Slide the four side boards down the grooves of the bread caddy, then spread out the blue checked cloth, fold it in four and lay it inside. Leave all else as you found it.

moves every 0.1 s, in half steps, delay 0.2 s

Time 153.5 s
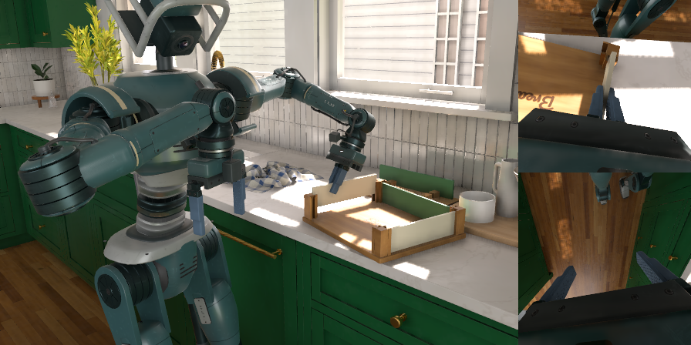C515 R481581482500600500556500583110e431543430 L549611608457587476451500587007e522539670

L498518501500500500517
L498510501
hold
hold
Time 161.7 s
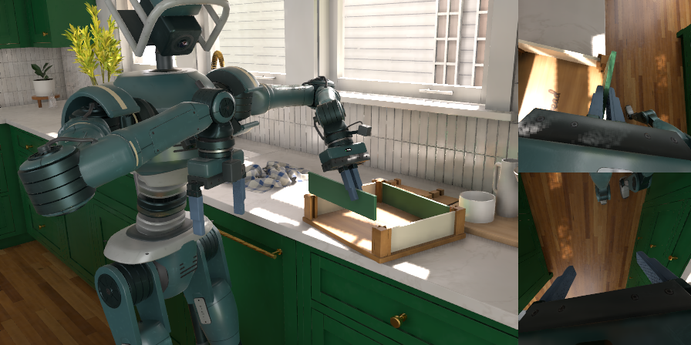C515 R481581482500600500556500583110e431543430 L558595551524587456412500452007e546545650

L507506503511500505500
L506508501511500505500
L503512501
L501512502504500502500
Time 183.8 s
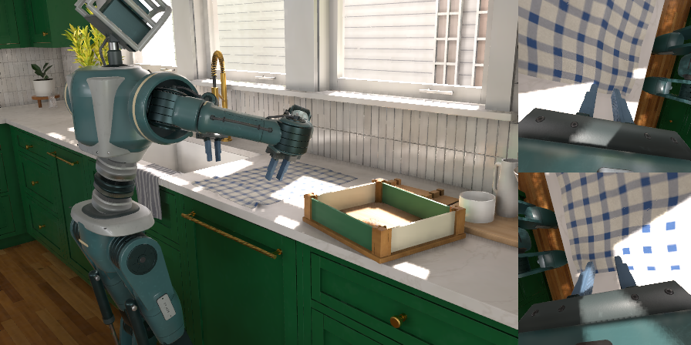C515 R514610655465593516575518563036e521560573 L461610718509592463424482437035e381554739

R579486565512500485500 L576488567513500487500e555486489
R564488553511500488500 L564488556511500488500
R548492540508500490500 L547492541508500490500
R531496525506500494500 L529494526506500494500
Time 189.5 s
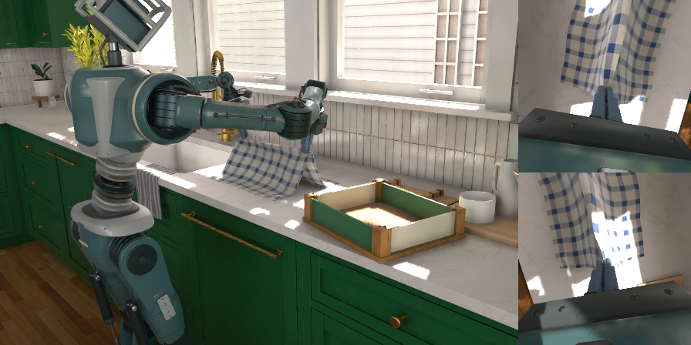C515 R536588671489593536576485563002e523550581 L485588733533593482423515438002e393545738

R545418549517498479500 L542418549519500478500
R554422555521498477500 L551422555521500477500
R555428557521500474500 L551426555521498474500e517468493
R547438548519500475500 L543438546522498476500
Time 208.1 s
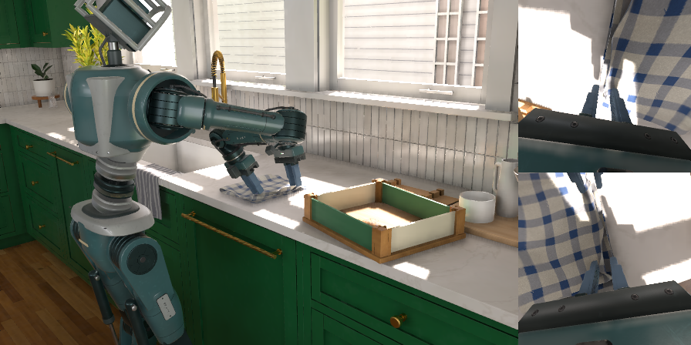C515 R500621648551586504555471422021e520557592 L531623670525595483444528578021e443559684

R513450487487498492534e504446517 L511450488486498490534
R501440497493488500500e507442500 L491438511488490501500
R494444502498476508500e508454476 L472442526490478514500
R492458506504460521500e511460440 L451456545490464528500
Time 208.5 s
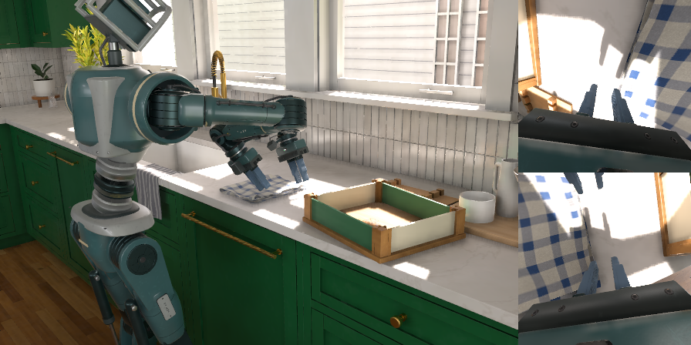C515 R503611644556583498558459430039e521548593 L532613668531591472442541570040e441558691

R488470508507448529500e512470410 L434468556488452539500
R486474507509442532500 L427472563488446544500
R482476505511440534500 L423474561488446547500
R482476505509440535500 L422476552488446547500
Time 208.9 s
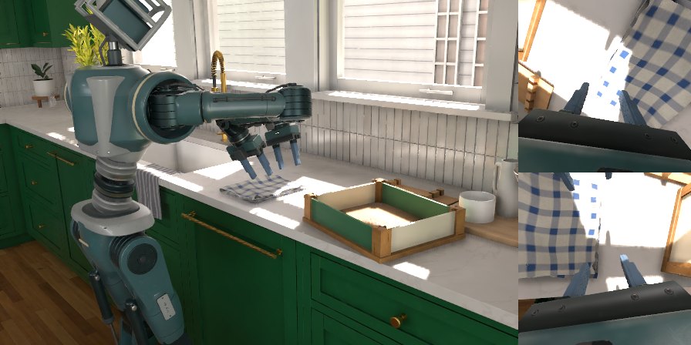C515 R500605645537591518584476452055e523542576 L520606678516595472415528545055e437553703

R483476504508440531500 L420480539488446544500
R487484506506440520500 L423486522490446528500
R492496506504442509500 L423492508493446514500
R494502506503444505500 L420500491496444505500
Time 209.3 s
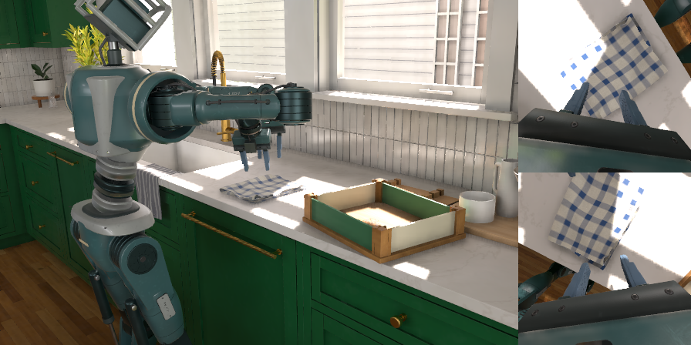C515 R497601646504594533600498494055e521540559 L503602687501594467400503505055e428551715

R495504503501442502500 L417504476496442501500
R495506503501440502500 L415504466496442498500
R495508503503442501500 L413504464497444499500
R497506502502452499500e505500511 L427506467496452501500
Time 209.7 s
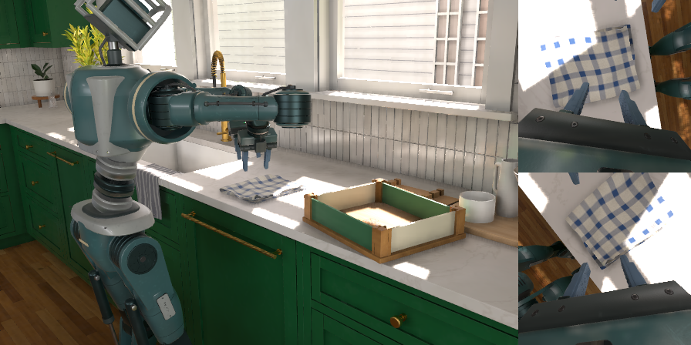C515 R495601648484593533591501541055e521541558 L482602682516593468409501458055e408554730

R497504502502462499500 L445504475497462499500
R499504503500476500500 L464502486497476499500
R500504500500486500500 L480502492498488501500
L492502496500494500500
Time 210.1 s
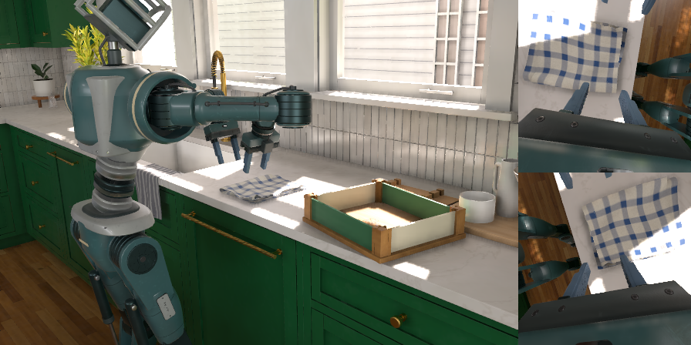C515 R495602648477593529578500562055e521542560 L471603677524593471422500437055e397555735

R500500500500498500500
hold
hold
R485530496501502494500 L500530478504500499500
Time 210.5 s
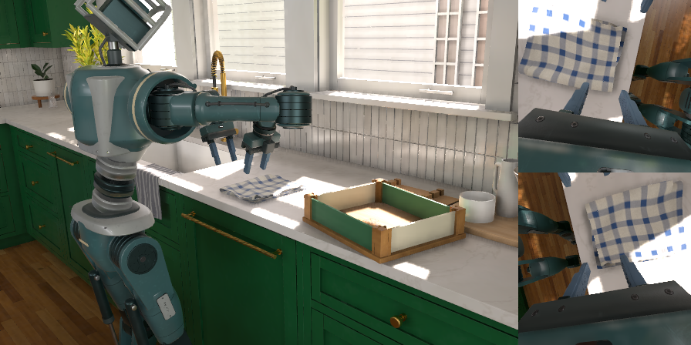C515 R495602648476593528577500564055e521542560 L471603677524593471423500436055e396555735

R471560493502502492500 L502562460509502499500
R474570493502502492500 L503572462509502499500
R483566497e502520513 L503566476506500498500e517528486
R491562497501500497500 L499560488e506524491
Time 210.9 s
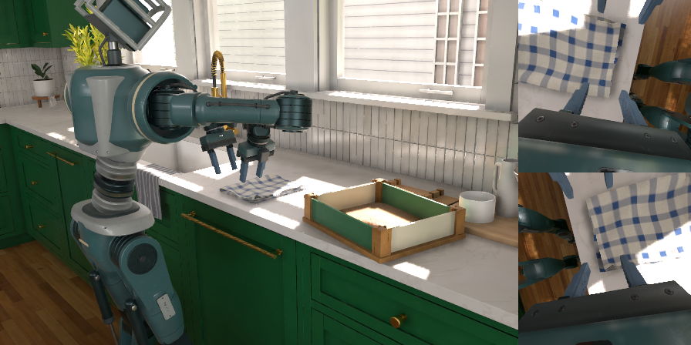C515 R491613647481594529578496563055e521546561 L471613671524594476423504437055e401560733

R497554499 L499554498e498524494
R500542500 L500542500e497520495
R502530499 L500530500
R500514500 L500514500
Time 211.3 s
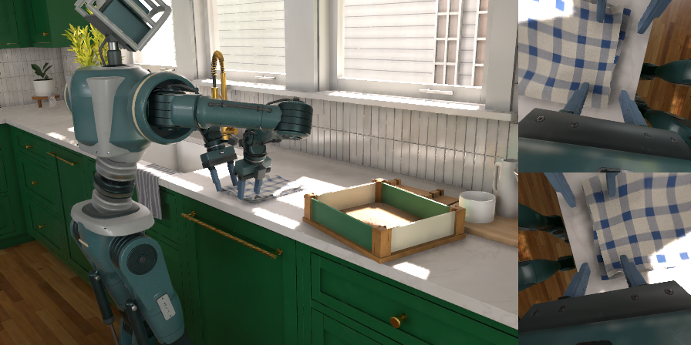C515 R490624647483594529578495563055e522550564 L471625669525594477423505436055e402565731

R500504500
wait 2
R500502500
L499506498
R498504501
R498506501
hold
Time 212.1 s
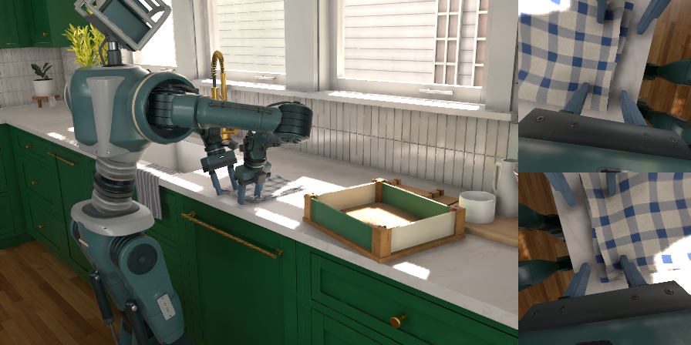C515 R490626647483594530578494563055e521551564 L471626669525594477423505436055e401566731

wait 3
R500506500498500501492 L500506500500500500492
hold
R500506500500500500492 L500506500
R497506499500500500492 L500506500500500500492
R497506499499500503492
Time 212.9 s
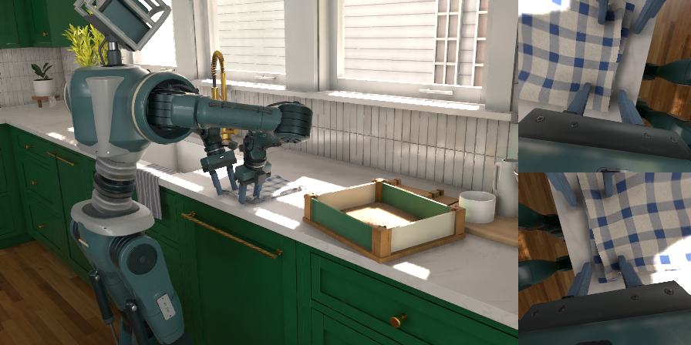C515 R490626647483594530578494563044e522551564 L471626669525594477423505437048e401566731

R499506498498500504492 L497506499500500500492
R499506498498500501492
R498506497498500501492 L497506499499500503492
R498506497498500501492
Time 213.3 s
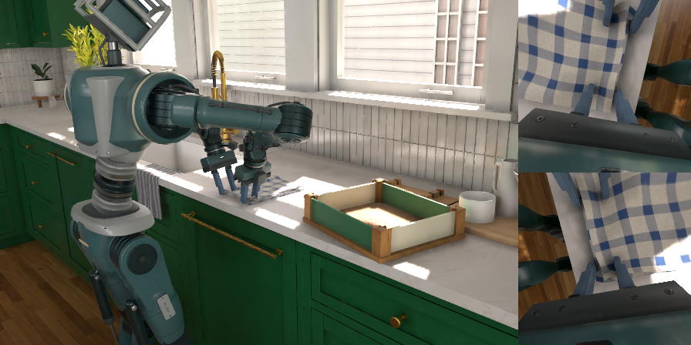C515 R490626647483594530578494563029e522551564 L471626669527594477423506437033e401566731

R499506498498500501492 L497506499499500503492
R499508498498500501492
R501508497497500502492 L498508501499500503492
R502508496497500502493
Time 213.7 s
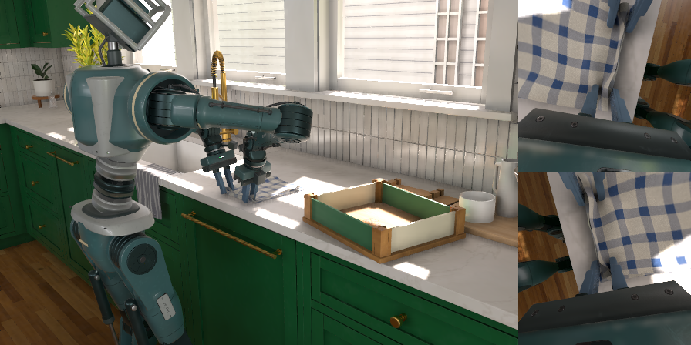C515 R489626647483594531578494563016e521551564 L471626669526594477423506437019e401566731

R501508497497500499494 L497508499499500503495
R499508496
R499508496498500501496 L497508499499500503496
hold
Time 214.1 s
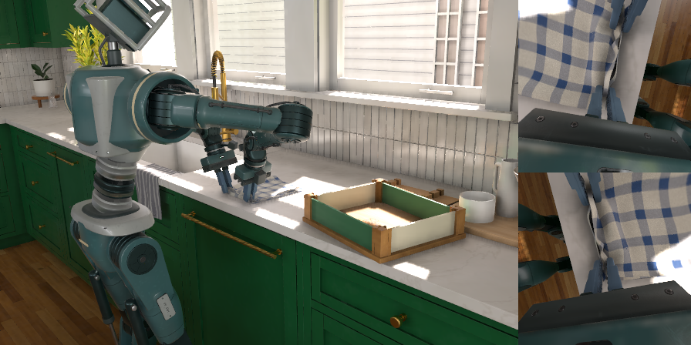C515 R489626647483594530577494563010e522551564 L472626669526594477423506437009e401566731

R501508497498500501497
hold
L498508501500500500497
hold
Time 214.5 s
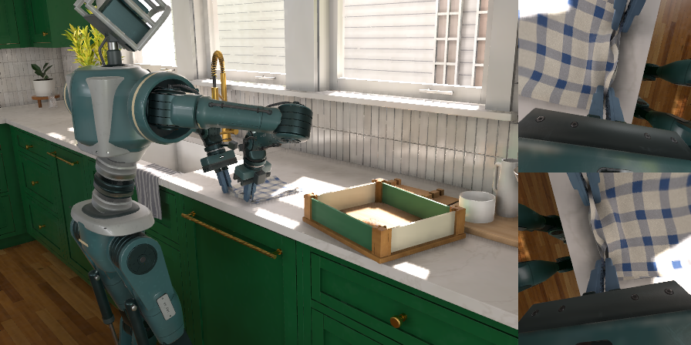C515 R489626647482594531577494563004e521551564 L472626669526594477423505437006e402566731

hold
L499508503499500503500
R503504498 L499504503499500503497
R506484501495500503500 L502482506498500504500
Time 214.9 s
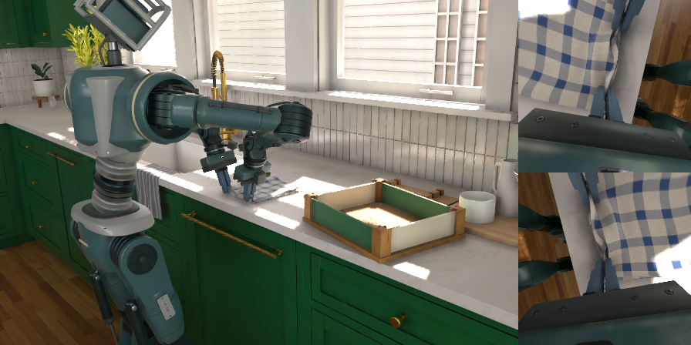C515 R489626647482594531577494563004e521551564 L471626669526594477423506437004e401566731

R511458505493500504500 L507456510497500507500
R513440508493500504500 L509438511497500507500
R514430510496500505500 L511430509496502505500
R516420513 L514420514
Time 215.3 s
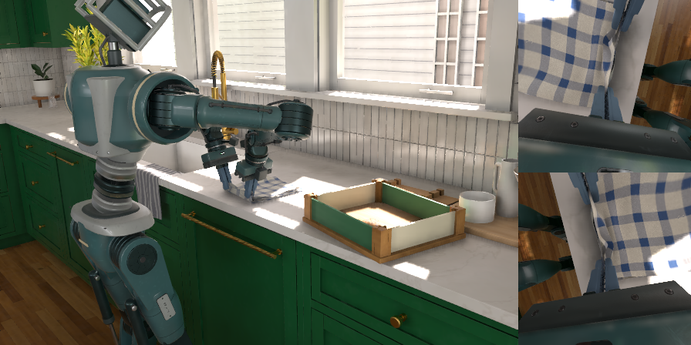C515 R490620648480594528577498563004e522548564 L473620670523594475423502437003e402562731

R520410516498500501500 L517408518
R523404516 L519404518
R523404516e500454507 L518404517
R521404517 L518404517
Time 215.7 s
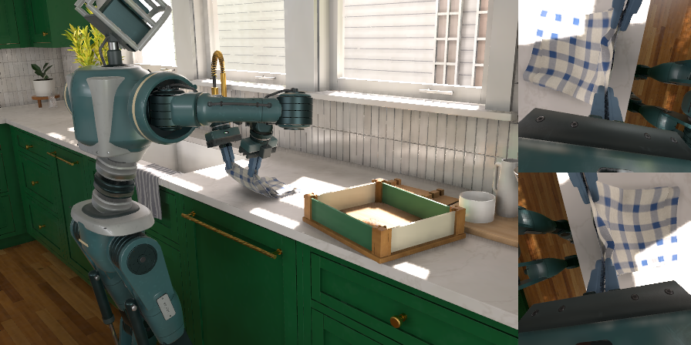C515 R495599651478594527577501564004e522541564 L476599673522594473422500437003e404552733

R521404517499502498500 L519404518
R521404517 L522404519500498500500
R518406519500502500500 L522406522500500500500
R511412524505514497500 L524414532506514498500
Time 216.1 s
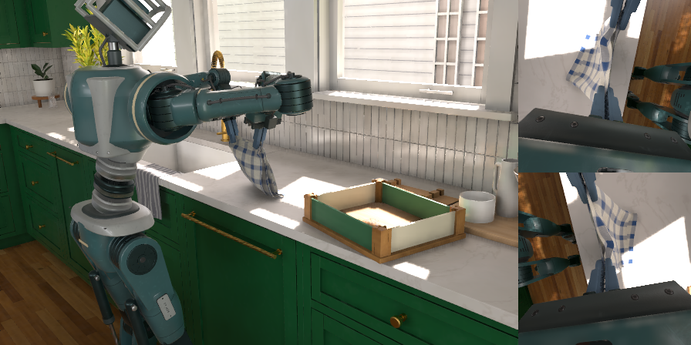C515 R499577655478594527578500563004e522532567 L481578677522594473422500437003e407542732

R506420530509530492500 L529420543510530493500
R500428536513542487500 L533428553515540490500
R496434544514548486500e489448519 L538434561517548486500
R493444548515550483500 L541446564516552484500
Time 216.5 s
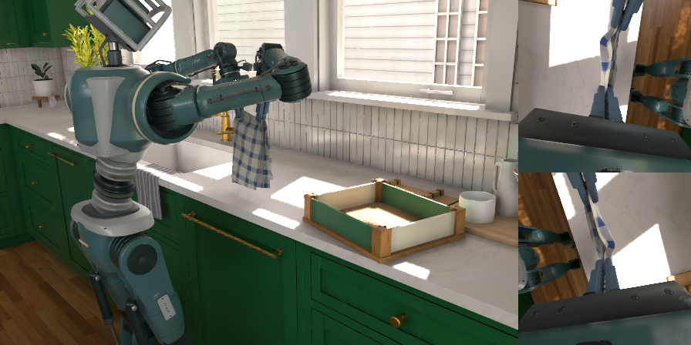C515 R501561660486593533586495551004e521524571 L486561684521594474414506450003e411533729

R490454550514552481500 L541456562515554483500
R489464553513554479500 L543466560514554481500
R491468554511556481500 L546472561513554479500
R489472560508554480500 L545476557509554477500
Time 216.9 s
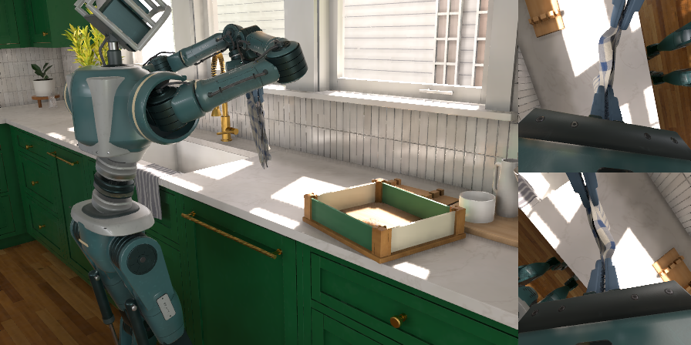C515 R499550671514589543597479514004e517511581 L495550698524594477403521488003e416528725

R491476562504552478500e444440600 L543480550506552477500
R491482554503544479500 L535486542503544479500
R493486540502534484500 L526488531502534484500
R497492524502522492500 L517492518503522491500
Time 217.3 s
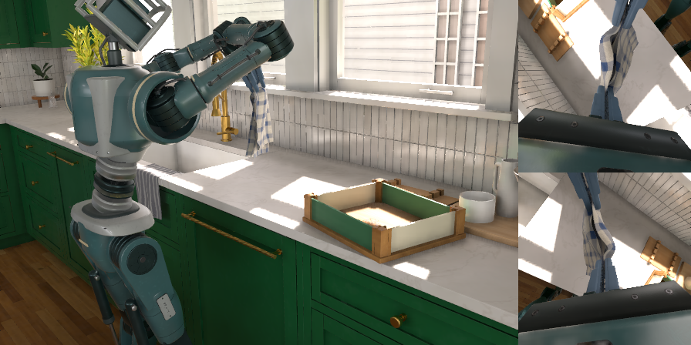C515 R497544685546582533588462472004e506500601 L505544711530591470412538529003e421526720

R499496513501512494500 L511496509503512493500
R499498506
L501500502500502500500
R500500500500500500500
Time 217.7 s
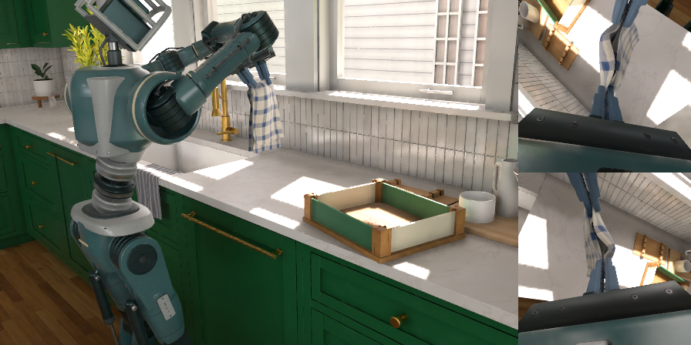C515 R496543688554580528582458462004e502498608 L508543713531589468418542539003e423525718

hold
hold
hold
hold
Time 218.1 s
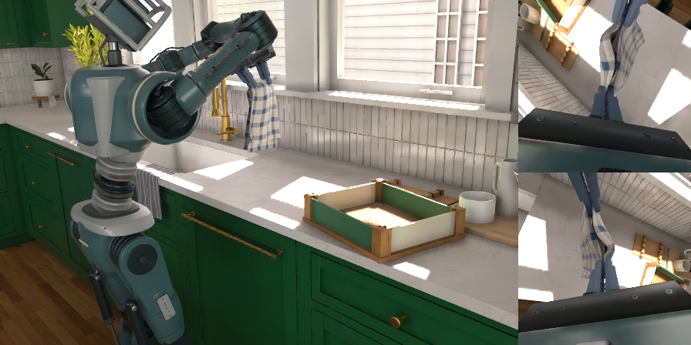C515 R496542689554579528582458462004e502498608 L508543713531590468418542539003e424525717

hold
hold
hold
hold
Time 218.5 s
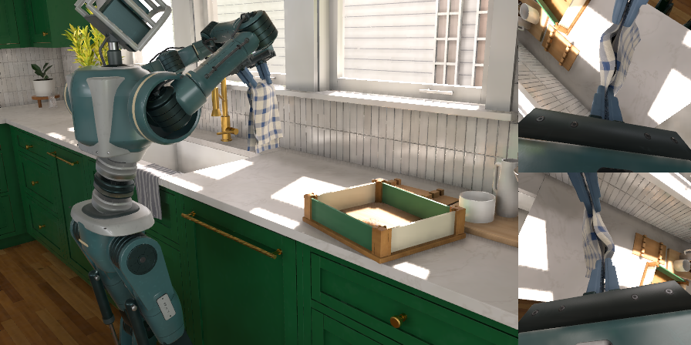C515 R496543689554580528582458462004e502498608 L508543713531590468418542539003e424525717

hold
hold
hold
hold
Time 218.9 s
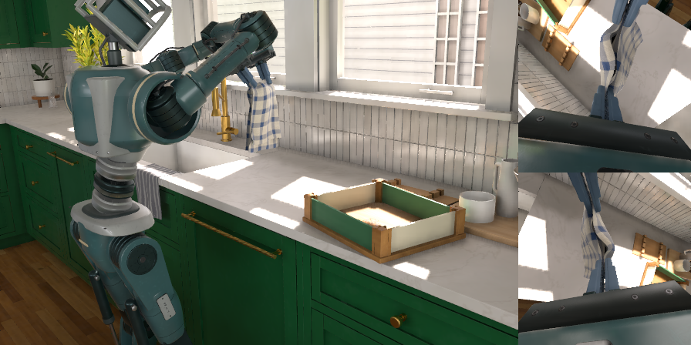C515 R496543689554580528582458462004e502498608 L508543713531590468418542539003e424525717

hold
hold
hold
hold
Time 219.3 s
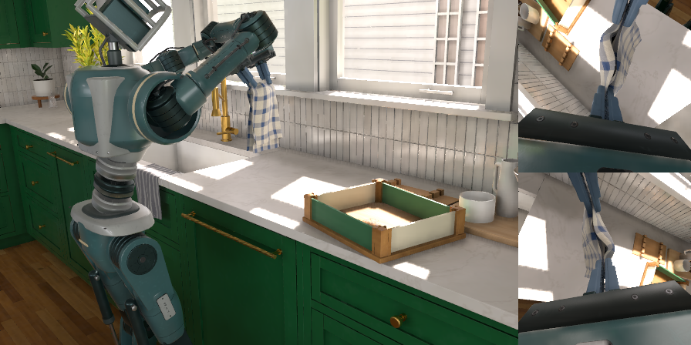C515 R496543689554580528582458462004e502498608 L508543713531590468418542539003e424525717

hold
hold
hold
hold
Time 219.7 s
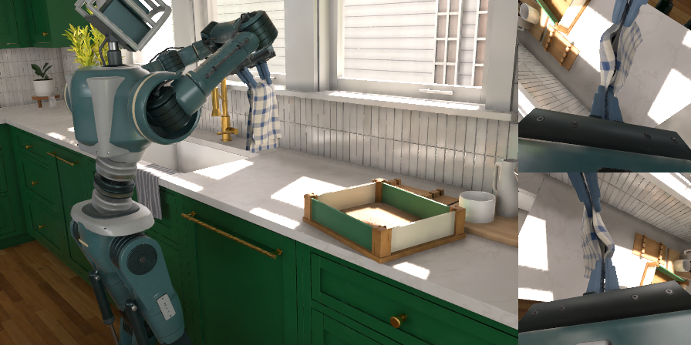C515 R496543689554580528582458462004e502498608 L508543713531590468418542539003e424525717

hold
B500499499
B501496495
B501490489
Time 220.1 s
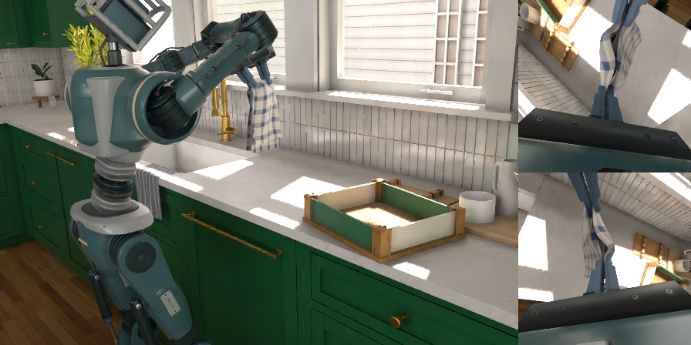C515 R497543688554580528582458462004e502498607 L508543713531590468418542539003e424525717

B502484483
L503500498 B502478477
B503473471
B503469467
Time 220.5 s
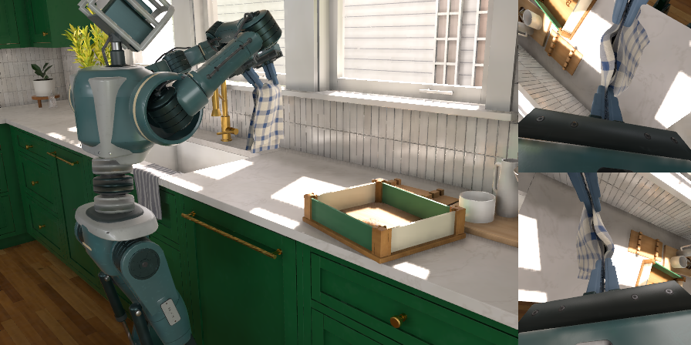C515 R505543679555580525580458458004e506498598 L517543704529590466420542543003e434525711

B503467464
B503466463
B504465462
B504466463
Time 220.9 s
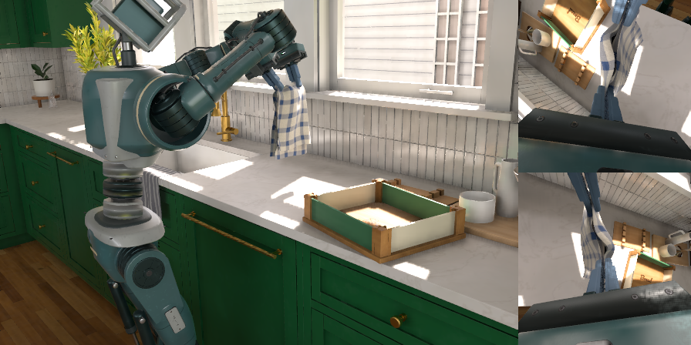C515 R524543654558580519575458448004e514498577 L539543677525590463426542552003e454525697

B503469466
B503472470
B502476474
L498500501499500498500 B502481479
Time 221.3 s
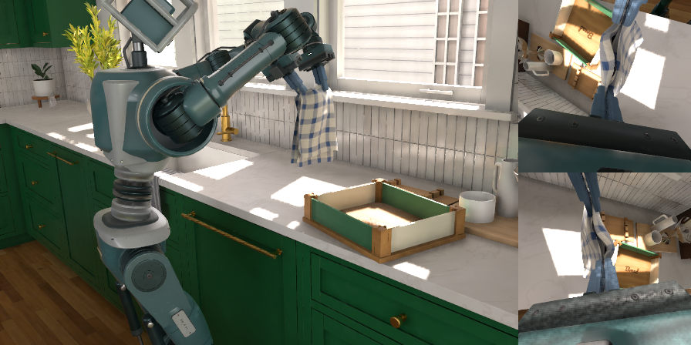C515 R536543634559580513570458442004e520498555 L553543655521590461431542559003e473524681

B502486485
B501492491
B501496495
B503495493
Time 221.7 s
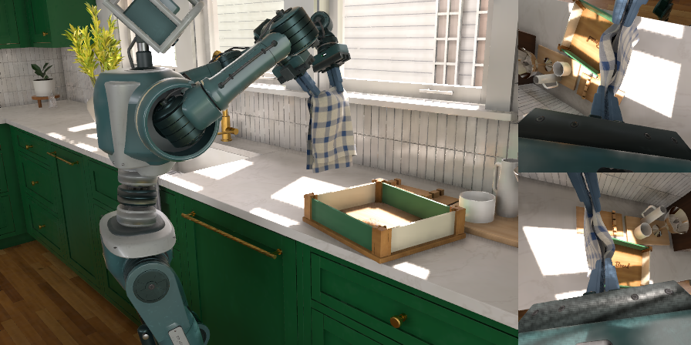C515 R542543623560580510567458438004e522498544 L560543643520589460434542562003e481525673

B507489485
B510481476
B513474468
B516470462
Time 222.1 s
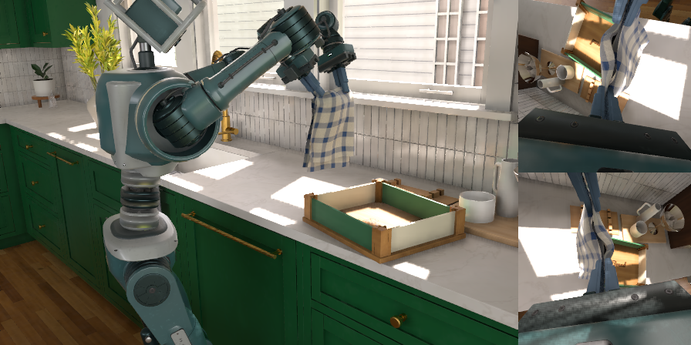C515 R549543613560579507563458435004e524498537 L568543632518589458438543565003e489525668

B517467458
B518466456
B518466456
B517467457
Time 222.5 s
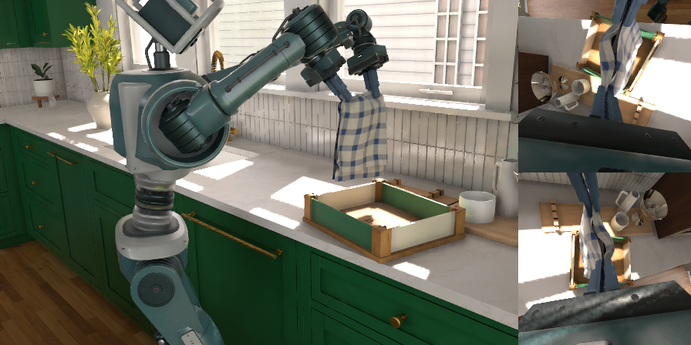C515 R565543585561580499554458427004e530498515 L586543602512589457447543573003e511525648

B515470461
B513474466
L499498503 B511479473
B508486481
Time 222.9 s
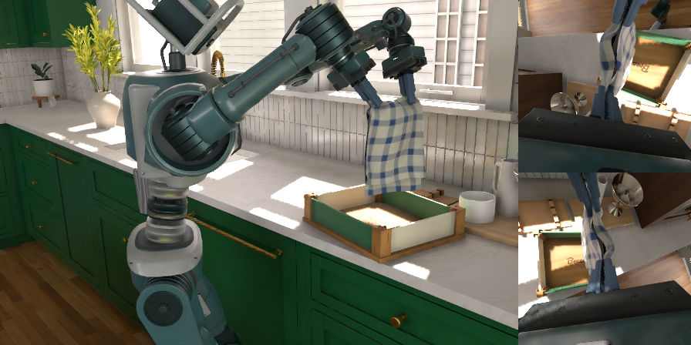C515 R574543562560580493546458422004e533498493 L598543576508589456455542578003e530525628

B504493490
hold
hold
hold
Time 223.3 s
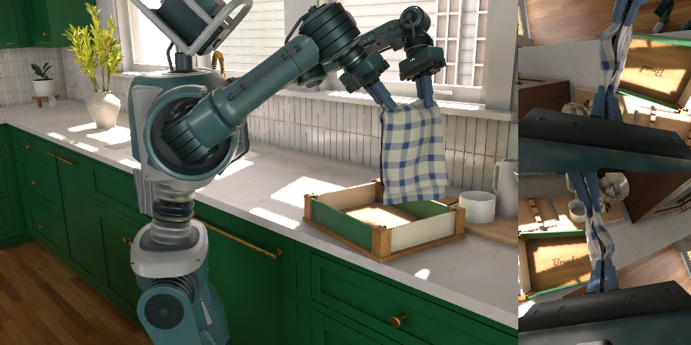C515 R577543554560580491544458420004e533498486 L601543568506589456458543580003e536525621

hold
hold
hold
hold
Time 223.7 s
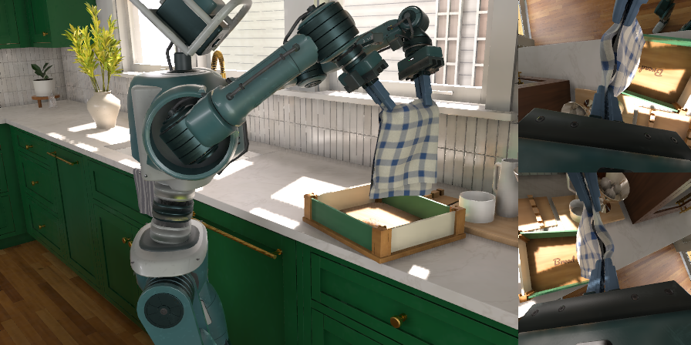C515 R577543554560580491543458420004e533498486 L601543568506589456457543580003e535525621

hold
hold
hold
hold
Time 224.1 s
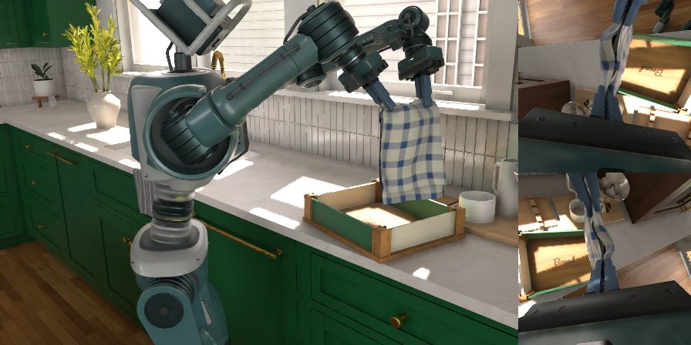C515 R577543554560580491543458420004e533498486 L601543568506589456457543580003e535525621

hold
hold
hold
hold
